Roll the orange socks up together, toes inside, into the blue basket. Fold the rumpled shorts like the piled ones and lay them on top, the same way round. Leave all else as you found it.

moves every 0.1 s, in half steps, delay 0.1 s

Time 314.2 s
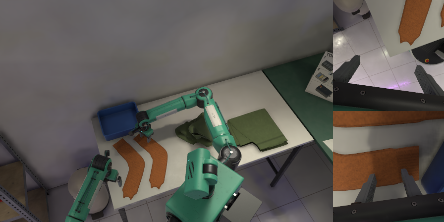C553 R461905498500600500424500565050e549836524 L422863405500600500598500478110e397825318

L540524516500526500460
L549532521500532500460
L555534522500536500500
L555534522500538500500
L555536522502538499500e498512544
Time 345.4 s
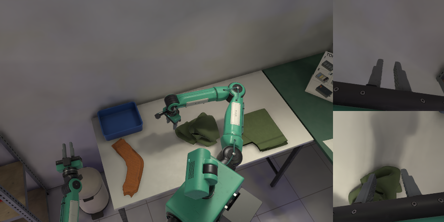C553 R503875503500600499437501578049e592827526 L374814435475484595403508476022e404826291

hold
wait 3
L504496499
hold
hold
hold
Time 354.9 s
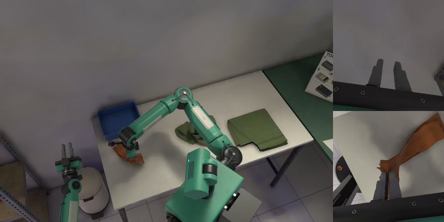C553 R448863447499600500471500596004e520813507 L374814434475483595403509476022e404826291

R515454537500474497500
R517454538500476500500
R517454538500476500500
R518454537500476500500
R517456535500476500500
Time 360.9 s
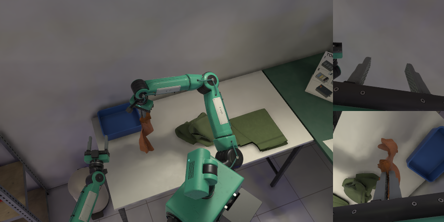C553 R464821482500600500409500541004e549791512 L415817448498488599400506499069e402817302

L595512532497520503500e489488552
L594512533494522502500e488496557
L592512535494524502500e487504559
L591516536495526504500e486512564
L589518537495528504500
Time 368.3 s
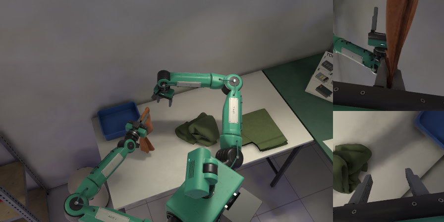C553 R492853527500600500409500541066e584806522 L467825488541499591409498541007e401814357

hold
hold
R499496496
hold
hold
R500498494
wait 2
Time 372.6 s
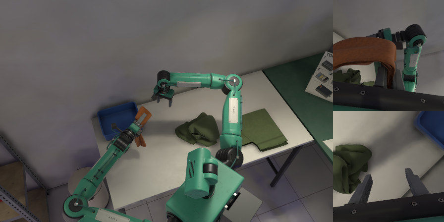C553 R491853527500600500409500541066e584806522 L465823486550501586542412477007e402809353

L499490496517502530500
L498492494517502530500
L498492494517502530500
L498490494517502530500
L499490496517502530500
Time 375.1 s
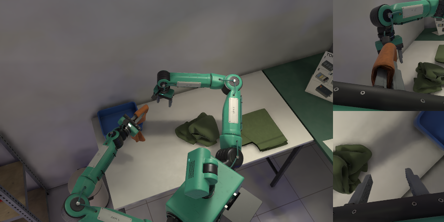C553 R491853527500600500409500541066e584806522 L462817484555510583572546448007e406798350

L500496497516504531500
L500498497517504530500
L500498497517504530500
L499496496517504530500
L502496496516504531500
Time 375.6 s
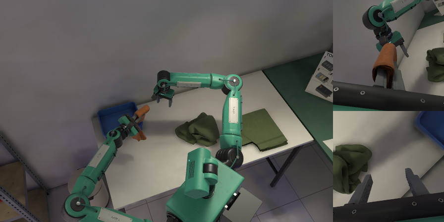C553 R491853527500600500409500541066e584806522 L462816484555513583554570454007e406797350

L502496496516504528500
L502498496510502518500
hold
L500498497501500502500
hold
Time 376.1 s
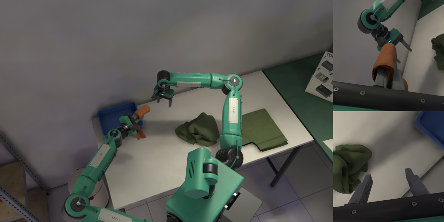C553 R491853527500600500409500541066e584806522 L462816484554514583541582459007e406796350

hold
hold
hold
hold
hold
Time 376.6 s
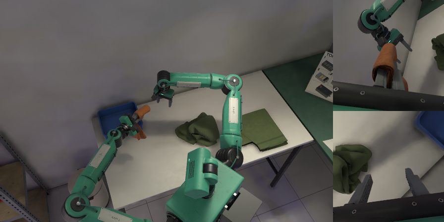C553 R491853527500600500409500541066e584806522 L462816484554514583541582459007e406796350

hold
hold
hold
hold
hold
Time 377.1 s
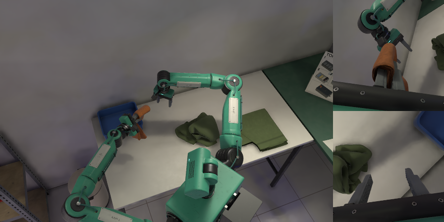C553 R491853527500600500409500541066e584806522 L462816484554514583541582459007e406796350

L499488496508502512500
L499478496517504523500
L499472496522504529500
L498474494522504529500
L498472494520504527500
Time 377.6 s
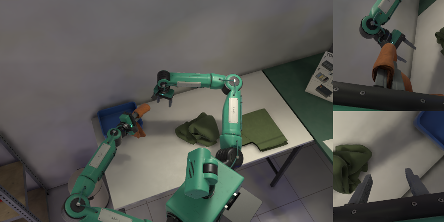C553 R491853527500600500409500541066e584806522 L462812484554513583524592470007e406795349

L499472493520502527500
L500474494520502527500
L499476496520502527500
L499476496520504527500
L499476493520504527500
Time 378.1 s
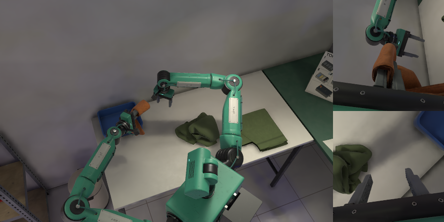C553 R491853527500600500409500541066e584806522 L461806483553512584502599485007e406795348

L499476493519502529500
L500476494519502529500
L500478494519502529500
L500480494520502527500
L499480496520502527500
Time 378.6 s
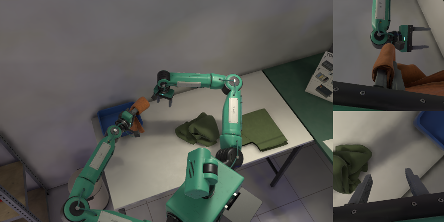C553 R492853527500600500409500541066e584806522 L461800482552510585474597504007e407794346

L499480496519502529500
L500480494519502529500
L502482493519502529500
L500484494519502529500
L500484494517500530500
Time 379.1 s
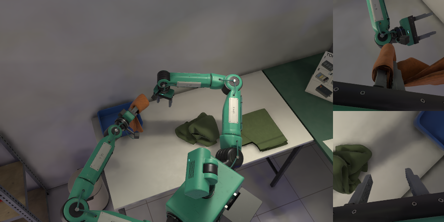C553 R491853527500600500409500541066e584806522 L461796482551509586451585520007e406794346

L502486496517500530500
L502486496517502530500
L502488496517502530500
L500488494519502529500
L502488493519502529500
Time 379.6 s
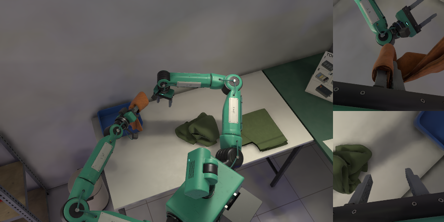C553 R491853527500600500409500541066e584806522 L461793482549509587431565532007e407793345

L500490494517502530500
L502490496516502531500e504492502
L502490496517502530500
L502492496517500530500
L502494496517500530500
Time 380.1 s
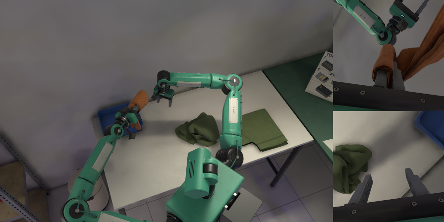C553 R492853527500600500409500541066e584806522 L462791481548509588418539541007e407792345

L503492495516502531500
L503492495515502530500
L502494496515502530500
L502496496516502531500
L502496496516502531500
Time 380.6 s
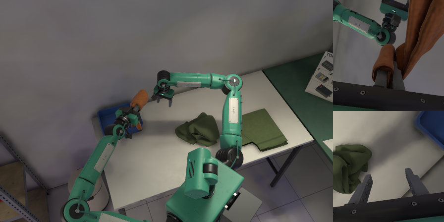C553 R491853527500600500409500541066e584806522 L462790481546510588411510546007e408791345

L502494496516502531500
L503494497516502531500
L503496497516502531500
L502496496516502531500
L503496495515502530500
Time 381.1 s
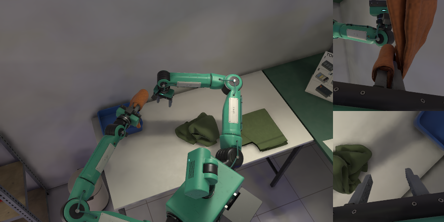C553 R491853527500600500409500541066e584806522 L462789481545510589414479546007e408791345

L503498495515502530500
L502498496516502531500
L500498497516502531500
L500498497515502530500
L503500497513502531500
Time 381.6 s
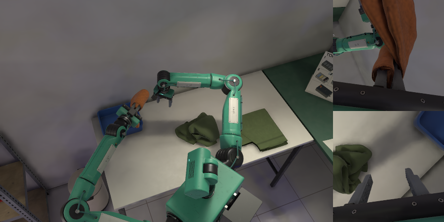C553 R491853527500600500409500541066e584806522 L462789481544510589424451543007e408791345

L505500496514502532500
L505500496514502532500
L502502496513502531500
L500502497513504531500
L503502497514504532500
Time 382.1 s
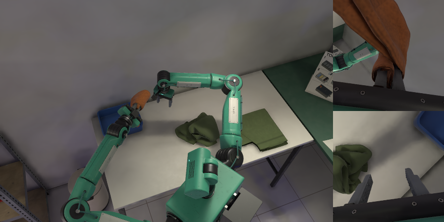C553 R492853527500600500409500541066e584806522 L463789481542512590443427537007e408791345

L503504497514504532500
L505502496513502531500
L503504497513502531500
L505504496512504529500
L503504497507502520500
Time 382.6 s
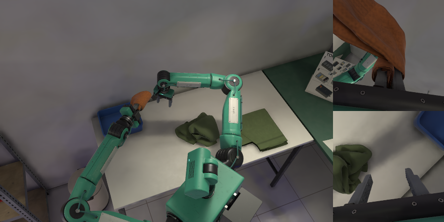C553 R492853527500600500409500541066e584806522 L464791481541514590467410529007e408791345

L500500497
L502498496501500502500
hold
hold
hold
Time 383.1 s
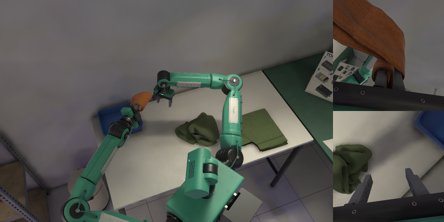C553 R491853527500600500409500541066e584806522 L464791481541514590470409528007e408791345

hold
hold
hold
hold
hold
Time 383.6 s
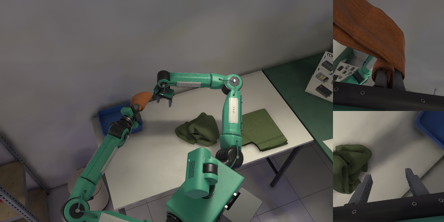C553 R491853527500600500409500541066e584806522 L464791481541514590470409528007e408791345

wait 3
L503510497504502515500
L506522500506504529500
L507530502506504535500
L506528500506504535500e502500509
L507528499507506533500e502500509
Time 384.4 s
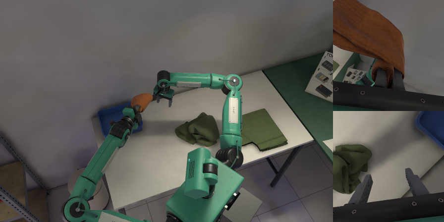C553 R491853527500600500409500541066e584806522 L464796482540518590488404525007e408790346

L506528498507506533500e501502510
L504528499507506533500
L504528499506506535500
L506528498504506533500
L506526498506506532500
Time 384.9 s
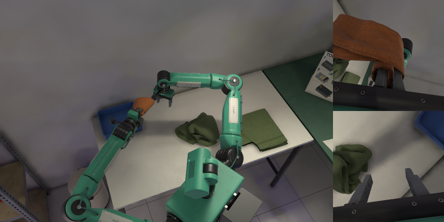C553 R491853527500600500409500541066e584806522 L466804483538525589518404519007e409789348

L506526498507508533500
L506526498507508533500
L506526498506508532500
L506526498506508532500
L507526496507510533500
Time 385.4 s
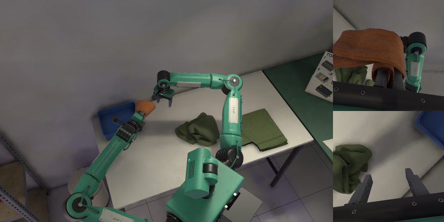C553 R491853527500600500409500541066e584806522 L467811483536531588546412512007e410789350

L507522496507510533500e505498509
L506522498507510530500
L506520498507510530500
L505520496507510530500
L505518496509510532500
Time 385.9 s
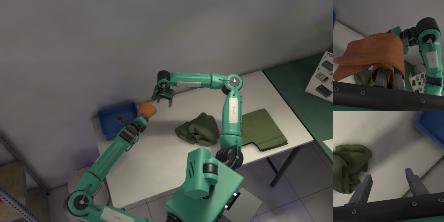C553 R492853527500600500409500541066e584806522 L468817483535535587570428502007e410789351

L506516498509510532500
L506514498509510532500e506492508
L505514496509510529500e505492506
L505512496509512529500e505494506
L505512496510512531500
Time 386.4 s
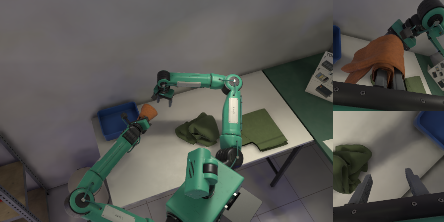C553 R492853527500600500409500541066e584806522 L469822483532538587586450490007e412787353

L506510498510512531500
L506510498510512531500
L505508496509512529500
L505508496509512529500
L505508496510512531500
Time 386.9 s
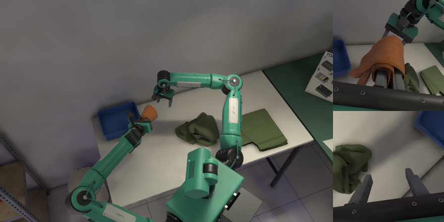C553 R491853527500600500409500541066e584806522 L470825483532539586594476477007e413785354

L506508498510512531500e506492508
L505508496510512528500e508490506
L505508496510512528500
L505508496510512531500
L505506496510512531500
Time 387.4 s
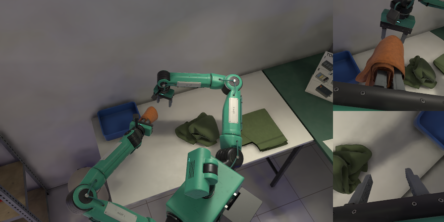C553 R492853527500600500409500541066e584806522 L471827483531540587594504465007e415783355

L505504496509512529500
L503504497509512529500
L504504499510512531500
L506504498510512531500
L505504496510514528500
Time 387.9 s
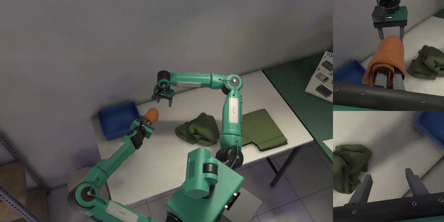C553 R492853527500600500409500541066e584806522 L472829483529540587586529458007e416781355

L503502497510514528500
L503502497510512531500
L505502496510512531500
L505500496510512528500
L503500497507508518500
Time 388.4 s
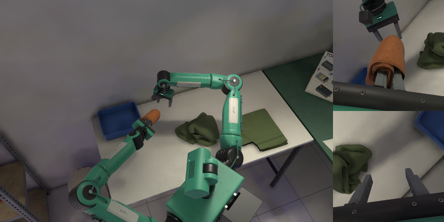C553 R492853527500600500409500541066e584806522 L473830483529540587568556452007e418780356

hold
hold
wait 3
L500496494
hold
hold
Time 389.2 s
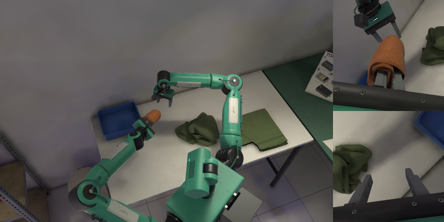C553 R491853527500600500409500541066e584806522 L473830483528540587564560452007e418779356

hold
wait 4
R499480496498500504540
R499458493495498507540
R497436487492498509540e502482493
R495420478492498512523e502476490
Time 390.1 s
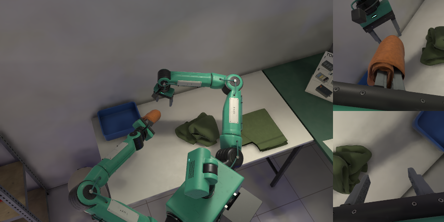C553 R491849526497600498409498541087e585805522 L473830483529540587564560452007e418779356

R491414468490498513500e504478492 L499498496
R489416459487498516500e502484493
R487424451486498517500e503486495
R485432442486498520500
R483442430486498520500
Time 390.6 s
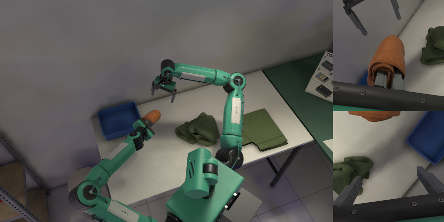C553 R488827517483598487409489539110e587800519 L473830483529540587564560452007e418779356

R482452421484498521500
R479464413486498520500
R476474413486498520500e499496498
R470498421489498515500e492498499
R467518436491498511500e484502503
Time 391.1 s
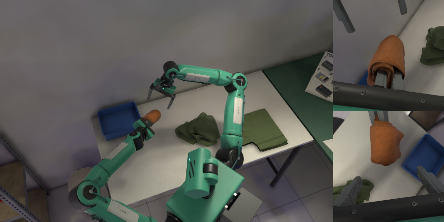C553 R483817499467591476411479540110e588799519 L473830483529540587564560452007e418779356

R471534456
R481534474
R491522487
hold
hold
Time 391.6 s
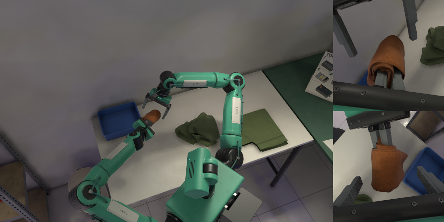C553 R477824489463589472412476540110e585800520 L473830483529540587564560452007e418779356

hold
hold
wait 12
R496506495500500500494
R494514492
R490526488500500500494
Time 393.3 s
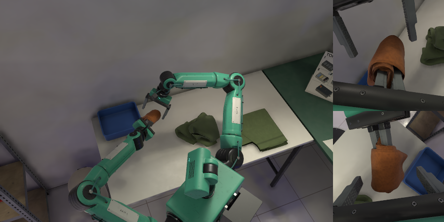C553 R477825489463588471412476540104e585801520 L473830483528540587564560452007e418779356

R486532486
R484536485500498500494
R484536485
R488530486500500500496
R492520491
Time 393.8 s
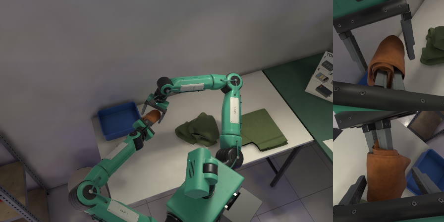C553 R473834486464588471411476539087e581803521 L473830483528540587564560452007e418779356

R496508493
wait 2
R500498497
hold
R500498497500500500492
hold
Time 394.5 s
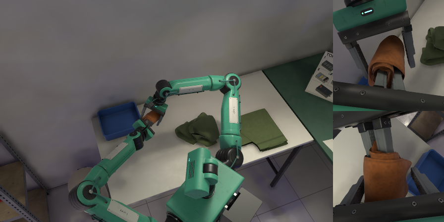C553 R472836485463588471411476540087e581803521 L473830483529540587564560452007e418779356

R500498497500500500492
Re500494497
R500498497500500500492
hold
R500498497501500502492
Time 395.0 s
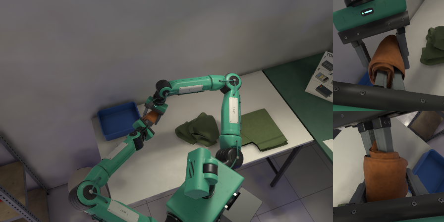C553 R472836485463588471411477540064e581802521 L473830483528540587564560452007e418779356

hold
R500498497500500500492
hold
R500498497500500500492
hold
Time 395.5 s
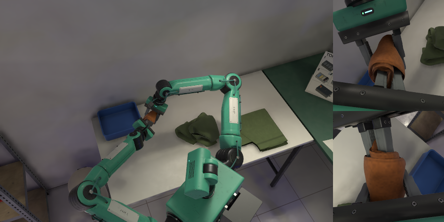C553 R472836485463588471411476540043e581803521 L473830483528540587564560452006e418779356

R500498497500500500492
hold
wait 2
R500498497502500499492
hold
L502498496501502502510
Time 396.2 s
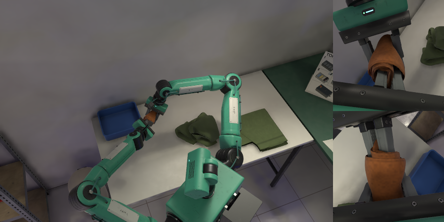C553 R472836485464589471411477539041e581802521 L473830483528540587564560452006e418779356

L502498496501500502506
hold
R500498497500500500500 L502498493
L501496492
L501496489
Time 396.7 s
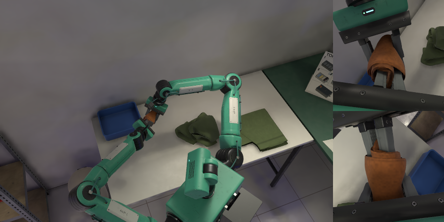C553 R472836485463588471411476539042e581803521 L473830483528540587564560452008e417780356

L500494487500502500500
L498494486
R499496496499500498492 L497494490
L497494490
R500498497500500500492 L497496490
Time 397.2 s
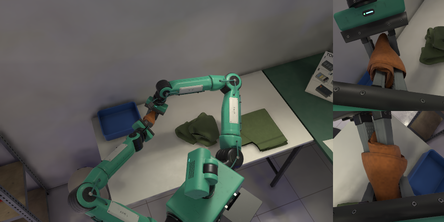C553 R472836485464588471411476540029e581803521 L473829481529540587564560452011e418778353

L498496491
R500498497500500500492 L499496490
L499496490
R500498497500500500492 L498496491
R502498499 L499496493
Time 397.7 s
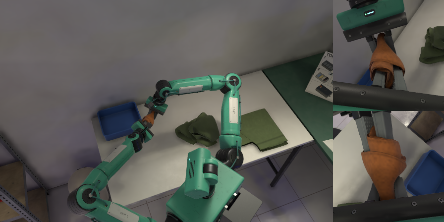C553 R472836485463588471411476539016e581803521 L472828479528540587564560452011e418777352

L501496492
hold
R500498500500502500493
hold
hold
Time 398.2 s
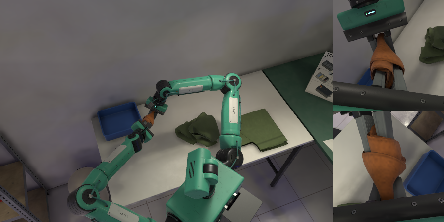C553 R472836485463588471411476540015e581803521 L472828479529540587564560452012e418777351

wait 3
L500498494499498496500
L502500499497496490500
L503500500493492482500
L504502502492490478500
R502498499 L504502502492488475500
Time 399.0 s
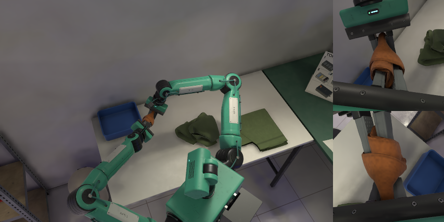C553 R472836485463588471411476540015e581803521 L472828480528540587571552453012e418778352

L502500499492488472500
L502500499492488472500
L502500499491488474500
L502500499491488474500
L502500499492488475500
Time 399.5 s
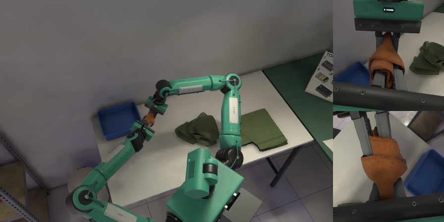C553 R472836485463588471411476540015e581803521 L472829480528540587586530458012e414784353

L502500499492488475500
L502500499491488474500
L502500499491488474500
L502500499491488474500e491516505
L502500499491488474500
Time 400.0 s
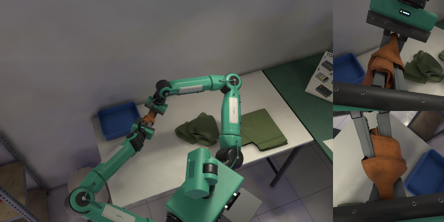C553 R472836485463588471411476540015e581803521 L472828480528540587594506467012e411789353

L502500499492488475500
L502500499493490480500
L502502499496492485500
L502502499498496491500
hold
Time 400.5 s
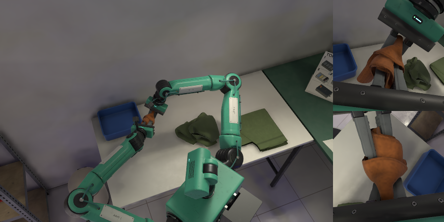C553 R472836485463588471411476540015e581803521 L472828480528540587596487475012e409792354

hold
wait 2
L499500496
L499498493
L499498490
L499496490
